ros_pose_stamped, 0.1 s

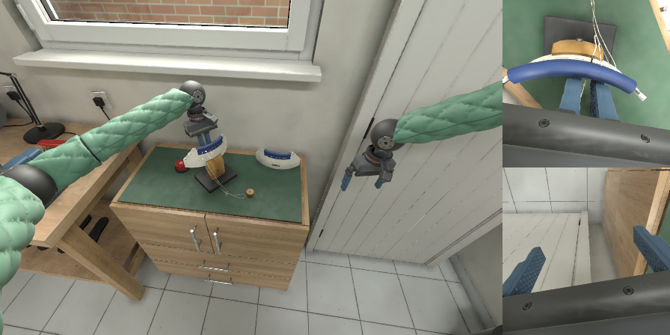R 589 -420 165, 0 0 -100, 0 100 0, 110. L 816 108 182, -16 -10 -98, -52 85 0, 13. Base. Camera 146 -10 724, 71 -6 -70, -9 -100 0
right_pose: {position: {x: 0.5889, y: -0.4197, z: 0.1654}, orientation: {x: 0.000, y: -1.000, z: -0.002, w: 0.001}}
right_gripper: {position: 0.1100}
left_pose: {position: {x: 0.8164, y: 0.1084, z: 0.1817}, orientation: {x: 0.269, y: -0.959, z: 0.025, w: 0.089}}
left_gripper: {position: 0.0126}
base: {forward: 0.0000, left: 0.0000, turn_left: 0.000}

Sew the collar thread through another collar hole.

right_pose: {position: {x: 0.5888, y: -0.4197, z: 0.1655}, orientation: {x: 0.000, y: -1.000, z: -0.002, w: 0.001}}
left_pose: {position: {x: 0.8165, y: 0.1076, z: 0.1822}, orientation: {x: 0.269, y: -0.959, z: 0.025, w: 0.090}}
left_gripper: {position: 0.0000}
